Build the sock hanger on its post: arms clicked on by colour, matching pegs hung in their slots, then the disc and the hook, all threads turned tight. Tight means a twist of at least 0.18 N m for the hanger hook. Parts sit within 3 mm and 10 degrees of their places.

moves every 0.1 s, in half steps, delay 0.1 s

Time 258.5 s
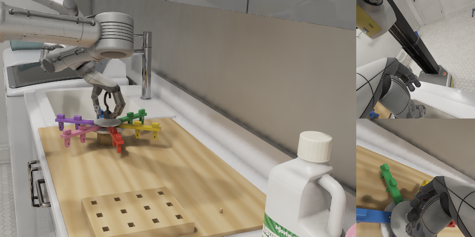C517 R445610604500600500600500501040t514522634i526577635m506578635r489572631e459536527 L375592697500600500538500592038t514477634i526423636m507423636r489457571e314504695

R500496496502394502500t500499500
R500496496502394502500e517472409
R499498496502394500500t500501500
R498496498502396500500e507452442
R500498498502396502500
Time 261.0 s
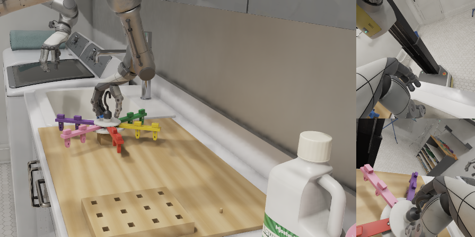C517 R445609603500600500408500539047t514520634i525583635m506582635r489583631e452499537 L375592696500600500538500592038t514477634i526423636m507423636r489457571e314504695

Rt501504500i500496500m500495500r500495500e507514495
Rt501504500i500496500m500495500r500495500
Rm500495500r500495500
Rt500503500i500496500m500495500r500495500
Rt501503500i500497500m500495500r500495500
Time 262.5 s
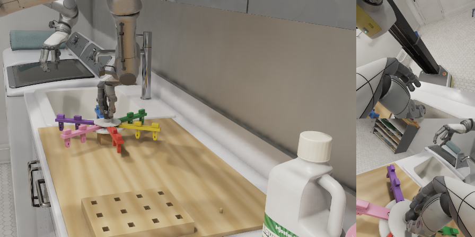C517 R445609603500600500453500588023t515530634i525568635m507568635r489561632e458499518 L375592696500600500538500592038t514477634i526423636m507423636r489457571e314504696

R498498498500606500500t501516496i499492498
R498498498500606498500t501516496m499493498e514560486
R498498498500606498500t501516496e506550519
R498498498502606498500t501515496e498536548
R498498498500606498500t501515495
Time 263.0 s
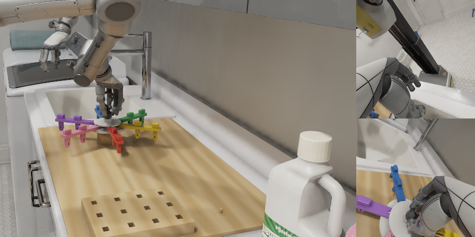C517 R445609603499600500547501588020t515532634i525568635m506568636r489563632e463512510 L375592696500600500538500592038t514477634i526423636m507423636r489457571e314504696

R498498498500606498500t501515495e481522590
R498500498500606498500t501515495
R498498498498606498500t500515496e473526589
R498498498498606500500t500516496e469526585
R498498498498600500500t500516496e468514577
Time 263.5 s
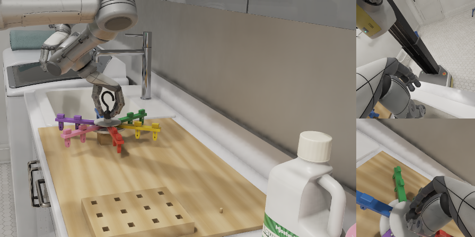C517 R445609603499600501599500512020t515531634i524567635m506568636r489563632e459519529 L375592696500600500538500592038t514477634i526423636m507423636r489457571e315504696

R497498496498564500500t500516496
Rt500516495
R499498496t500513496i500494498m500494497
Rt499510498i500496499m500495498
Rt499510497
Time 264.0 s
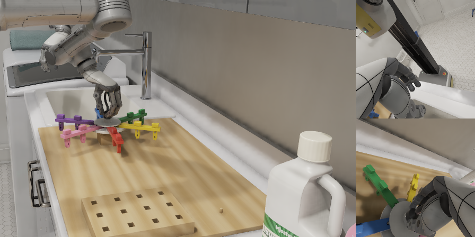C517 R445609603499600500594501465020t515531634i525567635m506568635r489563632e455521539 L375592696500600500538500592038t514477634i526423636m507423636r489457571e315504696

Rt499511497
R498498498500504498500t500506499i499498499m500497499
R498498498500506498500t500499500i500499500m500499500
R499498496500506500500i500501500m500501500r500501500
Rt500499500
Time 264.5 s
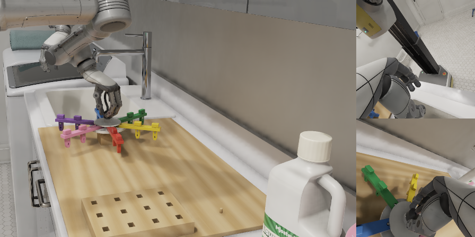C517 R445609603500600500593500463022t515530634i525568635m506568636r489563632e454521540 L375592696500600500538500592038t514477634i526423636m507423636r489457571e315504696

R498500498500498500500i500501500r500502500
R498498498500492500500t500499500i500501500m500501500r500502500
R498498498500466500500t499495500i500505500m500505500r500505500e506486487
R500498498502428500500t499493500i500509500m500510500r500511500
R499498496502400500500t499491500i500511500m500512500r500512500e526472435
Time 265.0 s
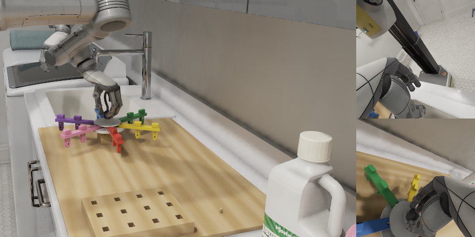C517 R445609603500600500596500472027t515528634i525571635m506571636r489567632e455520538 L375592696500600500538500592038t514477634i526423636m507423636r489457571e315504696

R499498494502390500500t499494500m500508500r500512500
R499498494500386500500i500504500e527478413
R499498496500388500500t500499500
R498498498502388502500e517480415
R499498496502388502500
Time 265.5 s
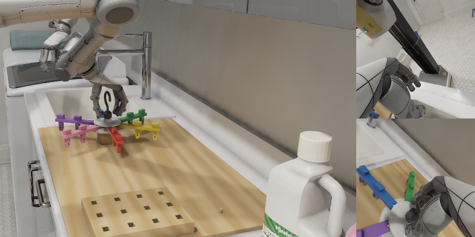C517 R445609603501600499577500564047t513519634i525582635m506582636r489582632e461513519 L375592696500600500538500592038t514477634i526423636m507423636r489457571e315504696

R499496496502386502500e502468454
R499496496502388502500
R500496496502388502500
R500496498502388502500
R500496500502388502500e473470585
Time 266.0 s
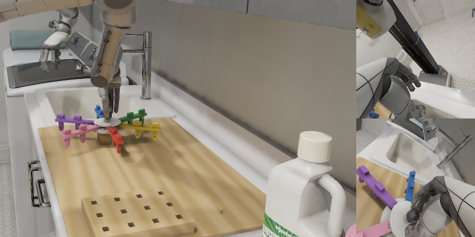C517 R445609603501600499485501599047t513519634i525582635m506582636r489582632e461503512 L375592696500600500538500592038t514477634i526423636m507423636r489457571e314504696

R500496500502388502500
R503498494498412502500e486522567
R501496494498458502500
hold
R499496494500498500500
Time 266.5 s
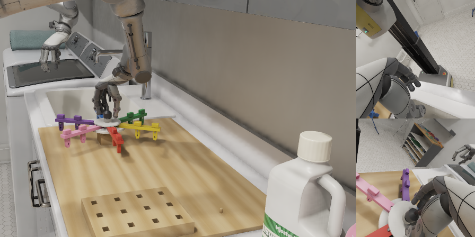C517 R445609603500600500418500557047t513519634i525582635m506583636r489582632e456501527 L375592697500600500538500592038t514477634i526423636m507423636r489457571e314504695

R499498496
hold
Rt501504500i500497500m500496500r500496500
R500498500t501506500i500495500m500494499r500494500e502510502
R500498500m500494500r500494500e504514497
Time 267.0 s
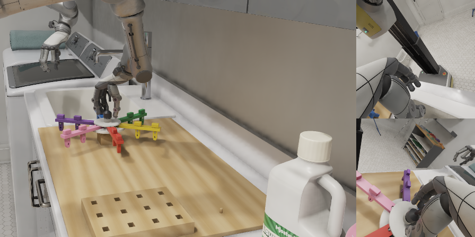C517 R445609603500600500418500557045t514520634i525581635m506582636r489581632e456501528 L375592696500600500538500592038t514477634i526423636m507423636r489457571e314504695

Rt501505500i500496500m500495500r500494500e504514497
R499500496t501504500i500496500m500495500r500494500
Rt501504500i500496500m500495500r500494500
Rt501504500i500496500m500495500r500494500
R498498498t501504500i500496500m500495500r500494500
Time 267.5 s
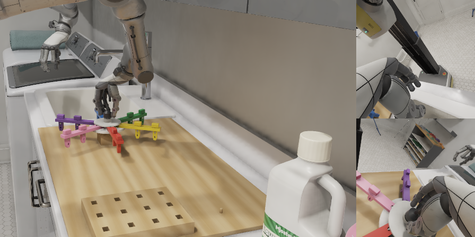C517 R445609603500600500418500557029t515528634i525574635m506572635r489571632e457503526 L375592696500600500538500592038t514477634i526423636m507423636r489457571e314504695

Rt501504500i500496500m500495500r500494500
Rt500499500i500496500m500495500r500494500
Rt500499500i500495500m500499500r500494500
Rt501505499i499499500m500498499r500499500
R499498496500522500500t501513497i499497498m500497498
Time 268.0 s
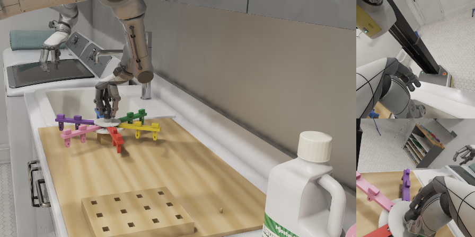C517 R445609603500600500418500557023t515529634i525568636m506567636r489561632e457502526 L375592696500600500538500592038t514477634i526423636m507423636r489457571e314504695

R499498496500560500500t502518496i499494498m500495498
R498498498500588500500t501513496i499494498m500496498
R496498498502598500500t501514496i499493498
R496498498502600500500t501515495i499492497m500495498
R496498498500598498500t501517495i499491497
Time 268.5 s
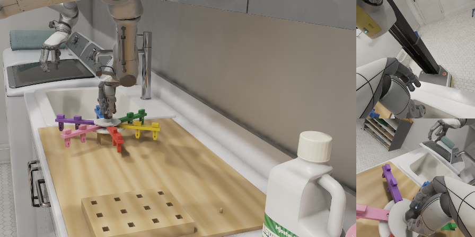C517 R445609603500600500460500592020t516532634i525569635m506567635r489562632e460501516 L375592696500600500538500592038t514477634i526423636m507423636r489457571e314504695

R496498500500598498500t501517495
R496496500502598500500t501516495
R498498498502600500500t501516495e500530530
R498498498500600498500t501516495
R496498500500598498500t501516495e487516573
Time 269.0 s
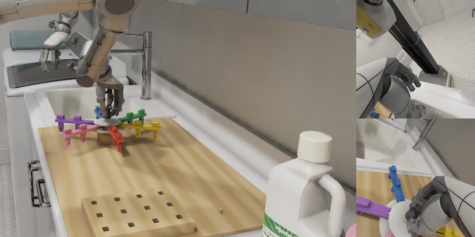C517 R445609603499600500548500588019t516532634i525568635m506567635r489562632e462508513 L375592696500600500538500592038t514477634i526423636m507423636r489457571e314504696

R496498501500598498500t501516495
R498498502498598498500t501516495e475516588
R498498500498598498500t501516495
R498498500500600498500t501516496e470522581
R500498500500600500500t501516496
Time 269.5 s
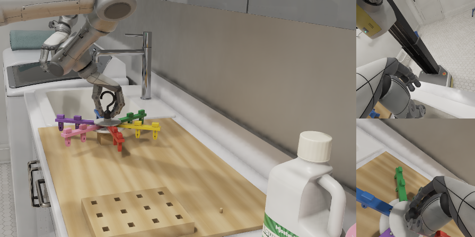C517 R445609603500600500598500517019t516532634i525568635m506567635r489562632e457512531 L375592696500600500538500592038t514477634i526423636m507423636r489457571e315504696

R498498500498578500500t501516496
R498498500498538500500t501517495
Rt501516495
Rt501516495
Rt501516495
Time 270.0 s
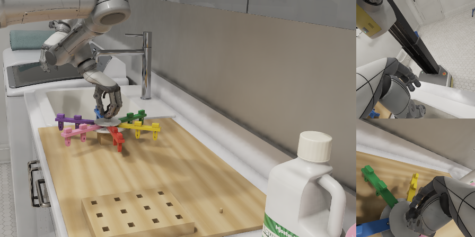C517 R445609603500600500594500465019t516533634i525568635m506567635r489562632e453517541 L375592696500600500538500592038t514477634i526423636m507423636r489457571e315504696

Rt500513496i498493498
R498498500500502498500t500507498i499496499m500498499
R498498500500506500500t500501500i501500500m500499500
R498498498500508500500t500499500i501500500m500501500r500501500
Ri500501500
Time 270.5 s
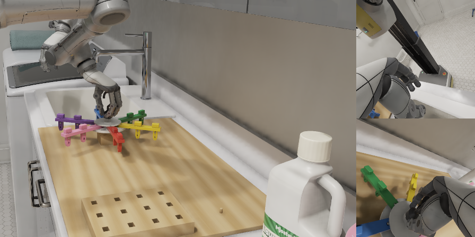C517 R445609603500600500593500463021t515532634i525569635m506567635r489562632e453517542 L375592696500600500538500592038t514477634i526423636m507423636r489457571e315504696

R498498500502498500500m500501500r500502500
R498498498502490500500t500499500i500501500m500501500r500502500
R500498498500466500500t499496500i500504500m500506500r500505500e506486487
R500498498500428500500t499492500i500508500m500512500r500511500
R499498496500400500500t498490500i499511500m500514499r500514500e526472437
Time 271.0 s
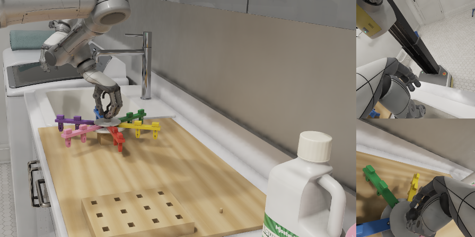C517 R445609604500600500596500472026t515529634i526572635m506570636r489566632e454516540 L375592696500600500538500592038t514477634i526423636m507423636r489457571e315504696

R499498494502388500500m500508500r500512500
R499498494502386500500r500508499e529482411
R499500496502386500500t500499500i500501500
R497498496500388502500r500502500e518486418
R499498496500388502500e513482427
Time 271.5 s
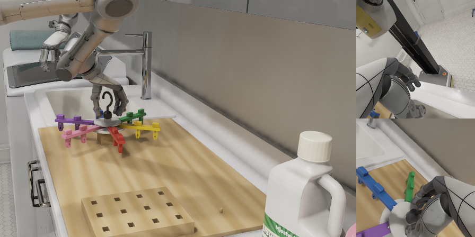C517 R445609604501600500577500564047t513519634i525582635m506583635r489582631e460510521 L375592696500600500538500592038t514477634i526423636m507423636r489457571e314504696

R499496496502388502500e504478452
R500498496504388502500
R500498496502388502500
R500496496502388502500
R500496498500388502500e481486570
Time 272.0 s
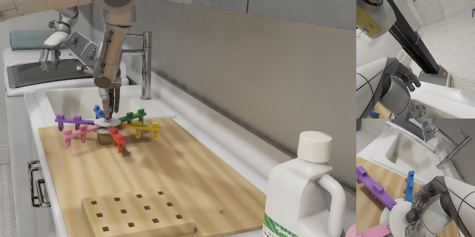C517 R445609603501600500485500599047t513519634i525582635m506583635r489583632e461503512 L375592696500600500538500592038t514477634i526423636m507423636r489457571e314504695

R500498498500390502500
R501500494498412502500
R500498496500456502500
hold
hold
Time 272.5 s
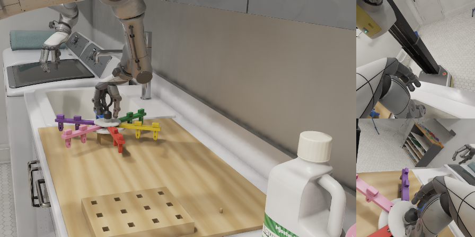C517 R445609603500600500418500557047t513519634i525582635m506583635r489583632e457502526 L375592697500600500538500592038t514477634i526423636m507423636r489457571e314504695

hold
hold
R500498498t500502500i500499500m501498500r500498500
R500498496t501505500i500495500m501495500r500495500
Rt501505500m500495500r500495500e502508500
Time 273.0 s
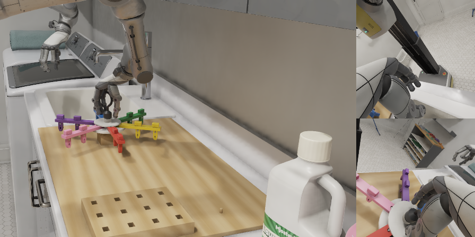C517 R445609603500600500418500557046t514520634i525582635m506582635r489582632e457502527 L375592696500600500538500592038t514477634i526423636m507423636r489457571e314504695

Rt501505500i500495500m500495500r500495500e504514499
Rt501504500i500496500m500495500r500495500
Rt501504500i500496500m500495500r500495500
Rt501504500i500496500m500495500r500494500
Rt501504500i500496500m500495500r500495500
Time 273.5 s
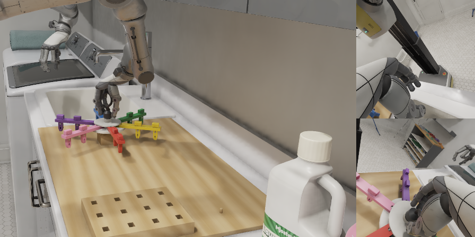C517 R445609603500600500418500557031t515527634i525575635m507574635r489574632e458503526 L375592696500600500538500592038t514477634i526423636m507423636r489457571e314504695

Rt501504500i500496500m500495500r500494500
Rt501504500i500496500m500495500r500494500
Rt500499500i500496500m500495500r500494500
R499498496500506500500i500495500m500499500r500494500
R499500496500540498500t501507498i499498499m500498498r500498500
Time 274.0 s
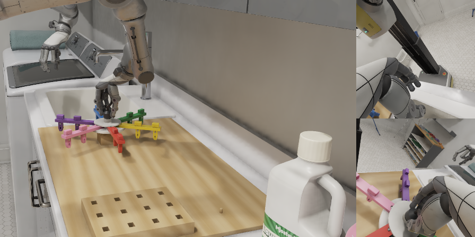C517 R445609603500600500418500557022t515530635i525569636m507567636r489565632e457503526 L375592696500600500538500592038t514477634i526423636m507423636r489457571e314504695

R498500498500576498500t502515496i499496498m500497498
R499498496500594500500t502519495i499494498m500496498
R499498496502598500500t502518495i499492498m500495498
R497498496502600500500t501517495
R496498498500600500500t501516495i499491497
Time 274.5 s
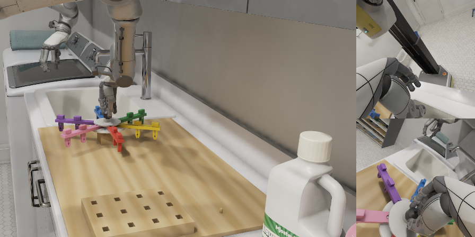C517 R445609603500600500468500595019t516533634i525569635m507567635r489562632e460501514 L375592696500600500538500592038t514477634i526423636m507423636r489457571e314504695

R496498498500600500500t501516495
R498498498500598498500t501516495
R498498498500598498500t501516495e497524544
R498498498500600498500t501516495
R498498500500600498500t501516495e482514580
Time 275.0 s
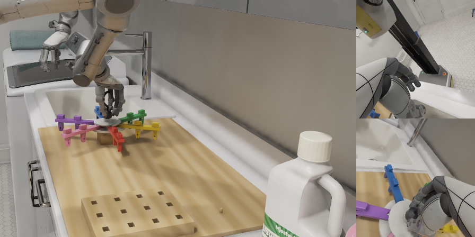C517 R445609603499600500555501583019t516533634i525568635m507567635r489562632e461508515 L375592696500600500538500592038t514477634i526423636m507423636r489457571e314504696

R498498500500598498500t501516495
R498498500500600498500t501516495e473514585
R498498500500600498500t501517495
R500498500498598498500t501517495e470522575
R500498498498592500500t501517495
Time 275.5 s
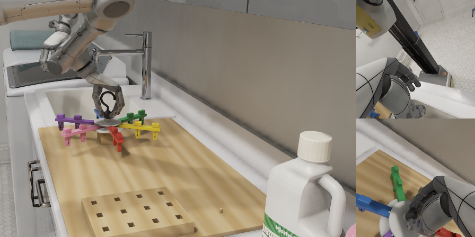C517 R445609603500600501600500508019t516532634i525568635m507567635r489562632e456512534 L375592696500600500538500592038t514477634i526423636m507423636r489457571e315504695

R498498500498560500500t501516495
Rt501516495
R498498498500504498500t501516495
Rt501516495
Rt501516495
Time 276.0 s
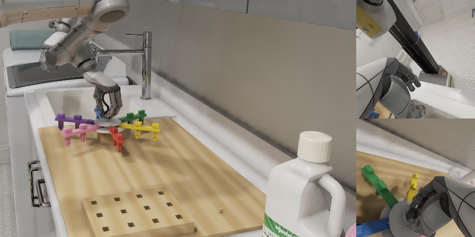C517 R445609603500600500594500465019t516532634i525568635m507567635r489562632e453515542 L375592696500600500538500592038t514477634i526423636m507423636r489457571e314504695

Rt501516495
Rt501516495
Rt501516495
R500498498500502500500t500508498i499496499m500497499
R500498498500506500500t500499500i500499500m500499500
R500498498500506500500i500501500m500501500r500501500
hold
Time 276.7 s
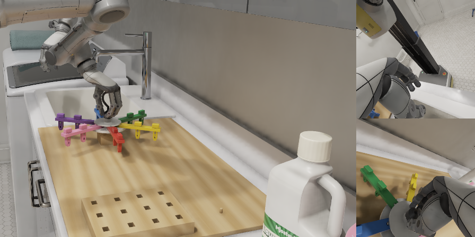C517 R445609603500600500593500463021t515531634i525569635m507567635r489562632e453516542 L375592696500600500538500592038t514477634i526423636m507423636r489457571e314504695

R498498498500498500500t500500499i500501500m500501500r500502500
R498498498502492500500i500502500m500502500r500502500
R500498498502466500500t499496500i500505500m500506500r500505500e506488487
R500498496500428500500t499491500i500508500m500512499r500511500
R499498496500400500500t498488500i500510500m500512500r500515500e526476439
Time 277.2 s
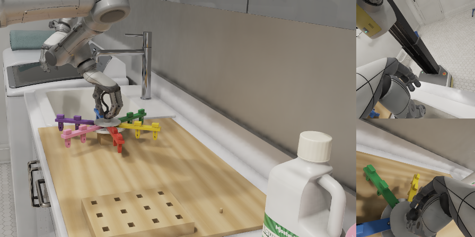C517 R445609603500600500596500472027t515529633i525572635m507571635r489566632e453514541 L375592696500600500538500592038t514477634i526423636m507423636r489457571e314504695

R497500494500388500500t499493500m500507500r500512500
R497498494502386500500r500508500e529484413
R499498496502388502500
R499498496502388502500e521488412
R499500496502388500500
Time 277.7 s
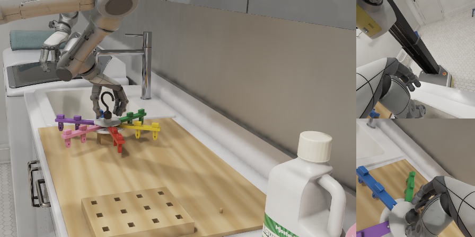C517 R445609603500600499577500564047t513519634i525582635m507582635r489582632e460509521 L375592696500600500538500592038t514477634i526423636m507423636r489457571e314504696

R499500496502386500500e506482450
R499498494502388502500
R501496494500388502500
R500498496500388502500
R500498498500388502500
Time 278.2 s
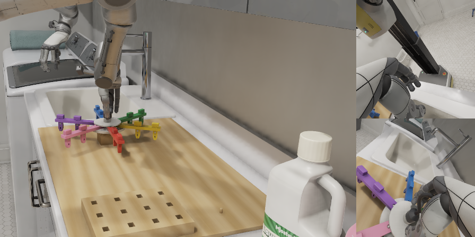C517 R445609603501600500485501599047t513519634i525582635m507582635r489583632e461502512 L375592696500600500538500592038t514477634i526423636m507423636r489457571e314504696

R500498498500388502500
R500496496500412502500
R500496496498456502500
R499498496
hold
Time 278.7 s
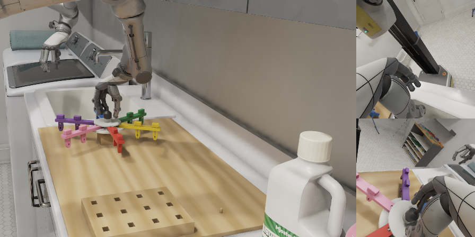C517 R445609603501600500418500557047t513519634i525582635m507582635r489583632e457501527 L375592697500600500538500592038t514477634i526423636m507423636r489457571e314504695

hold
hold
Rt500502500i499499500m500499500r500498500
R500496498t501505500i499495500m500495500r500494500
hold
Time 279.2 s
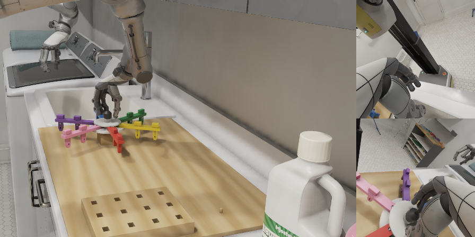C517 R445609603500600500418500557046t514519634i525582635m507582635r489582632e456501527 L375592696500600500538500592038t514477634i526423636m507423636r489457571e314504696

R499498496i500496500m500495500r500494500
Rt500503500i500496500m500495500r500494500
Ri500496500m500495500r500494500
Rt500503500i500496500m500495500r500494500
Ri500496500m500495500r500494500
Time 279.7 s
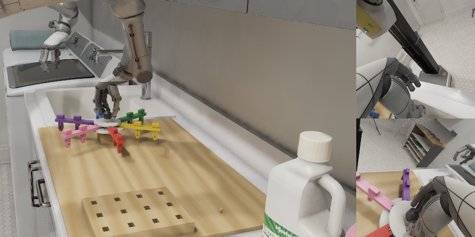C517 R445609603500600500418500557033t514525634i524574635m507574635r489572632e456501527 L375592696500600500538500592038t514477634i526423636m507423636r489457571e314504695

Rt500503500i500496500m500495500r500494500
Rt500503500i500496500m500495500r500494500
Rt500503501i500496500m499500500r500494500
R499498496500506500500t501503501i500495500m500501500r500494500
R498498498500540500500t501505500i501500500r500494500
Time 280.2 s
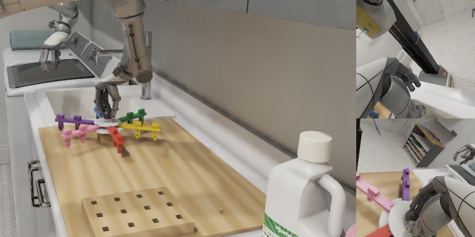C517 R445609603500600500418500557024t515529634i525569635m507568636r489563632e456501527 L375592696500600500538500592038t514477634i526423636m507423636r489457571e314504695

R498498498502576500500t500503499i500498499m500498499r500502499
R499498496502594500500t501509498i499495499m500496499
R499498494502598500500t501514496i498491497m500495498r500504500
R499498496500600500500t502518495i498490497
R498498498500600498500t501517495m500495498e514536468
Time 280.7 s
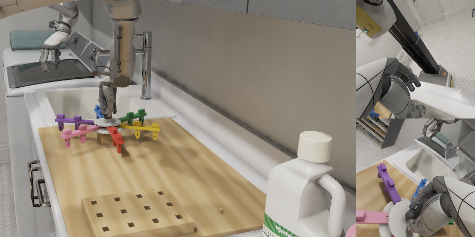C517 R445609603500600500468500595021t515531634i525568636m507568635r489562631e460501514 L375592696500600500538500592038t514477634i526423636m507423636r489457571e314504695

R498498498500598498500t501517495i499489496m500494498r500499500e509534491
R496498498502598498500t501517495e504530517
R496498500502598498500t501517495
R498498500500598498500t501517495i498490497e490518565
R498498500500600500500t501517495
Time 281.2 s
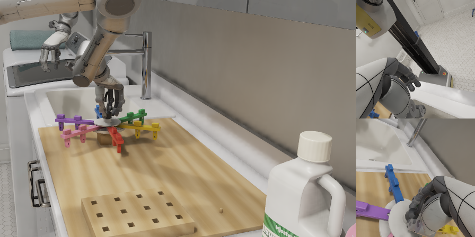C517 R445609603500600500555500583019t515532634i526567635m507567635r489562631e462509514 L375592696500600500538500592038t514477634i526423636m507423636r489457571e314504696

R496498500500598500500t501517495e477512586
R498498500498598498500t501517495
R498498500498598498500t501517495i498489497e469520587
R498498500498598500500t501517495
R498498500498592500500t501517495
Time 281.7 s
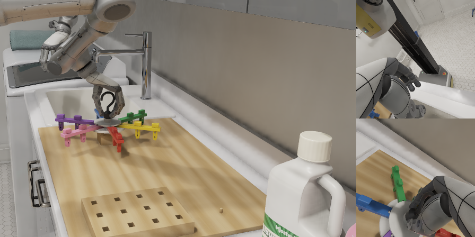C517 R445609603500600501600500508020t515531634i525567635m507567635r489562631e457513533 L375592696500600500538500592038t514477634i526423636m507423636r489457571e315504696

R496498498498558498500t501517495
R496498498500522498500t501517495
R498498498500504500500t501515496i499491497m500496499
Rt501512497i499492497
Rt501512497
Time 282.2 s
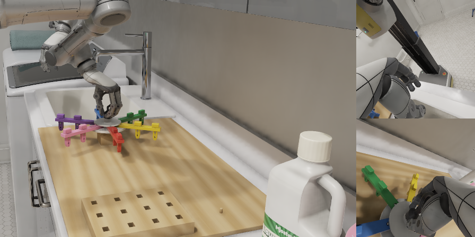C517 R445609603500600500594500465020t515531634i525567636m507567635r489562631e454517541 L375592696500600500538500592038t514477634i526423636m507423636r489457571e314504696

Rt501512497
R498498500t501512497
Rt501512497
R498496500t501512497
Rt501512497e498494504
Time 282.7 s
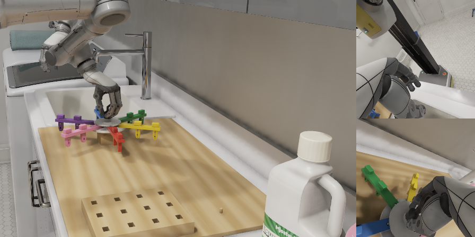C517 R445609603500600500594500465020t515531634i525567635m507567635r489562631e453517541 L375592696500600500538500592038t514477634i526423636m507423636r489457571e314504696

Rt501513497
Rt501515496i498491498
Rt501517495i498490497m499495498
R498498498500502500500t500508498i499495498m500497499
R498498498500506500500t500499500i500500499m501500500
